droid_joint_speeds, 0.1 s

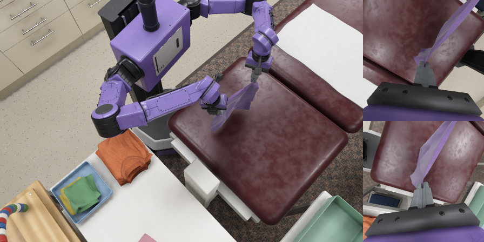R joints 136 44 64 114 -39 -80 149, 462 -98 1027, 20 23 -95, 87 40 28, 3. L joints 91 39 113 101 48 128 -62, 499 115 1027, 11 -14 -98, -98 -20 -8, 2. Torso joints 671. Base. Camera 654 -547 2024, -26 30 -92, 80 60 -4

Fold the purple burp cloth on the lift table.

[0.17, 0.05, 0.03, 0.15, 0.13, -0.07, 0.13, 0.94, -0.16, 0.13, 0.27, 0.18, 0.11, 0.09, 0.64, 1.00, 0.000, 0.000, 0.000, 0.00]
